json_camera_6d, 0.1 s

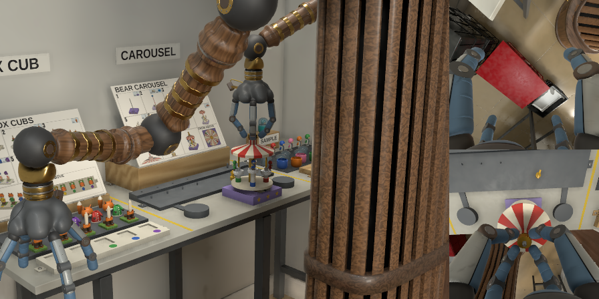R 93 -54 2047, 0 97 26, 100 1 -4, 35, tips 0 -27 179, 27 -1 178, 0 27 179, -27 0 179. L -374 268 1288, 0 97 25, 76 -16 63, 195, tips 0 110 179, 110 0 179, 0 -110 179, -110 0 179. Base. Camera 1487, 0 -97 -25
{"right": {"position": [0.093, -0.054, 2.047], "rotation": [0.046, -0.257, 0.965, 0.999, 0.012, -0.045], "gripper": 0.035, "thumb": [0.000, -0.027, 0.179], "index": [0.027, -0.001, 0.178], "middle": [0.000, 0.027, 0.179], "ring": [-0.027, 0.000, 0.179]}, "left": {"position": [-0.374, 0.268, 1.288], "rotation": [-0.653, -0.192, 0.733, 0.757, -0.162, 0.633], "gripper": 0.195, "thumb": [0.000, 0.110, 0.179], "index": [0.110, 0.000, 0.179], "middle": [0.000, -0.110, 0.179], "ring": [-0.110, 0.000, 0.179]}, "base": [0.000, 0.000, 0.000]}

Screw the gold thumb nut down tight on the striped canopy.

{"right": {"position": [0.093, -0.054, 2.047], "rotation": [0.016, -0.257, 0.966, 1.000, 0.003, -0.016], "gripper": 0.035, "thumb": [0.000, -0.027, 0.179], "index": [0.027, -0.001, 0.178], "middle": [0.000, 0.027, 0.179], "ring": [-0.027, 0.000, 0.178]}, "left": {"position": [-0.374, 0.268, 1.288], "rotation": [-0.653, -0.192, 0.733, 0.757, -0.162, 0.633], "gripper": 0.195, "thumb": [0.000, 0.110, 0.179], "index": [0.110, 0.000, 0.179], "middle": [0.000, -0.110, 0.179], "ring": [-0.110, 0.000, 0.179]}, "base": [0.000, 0.000, 0.000]}
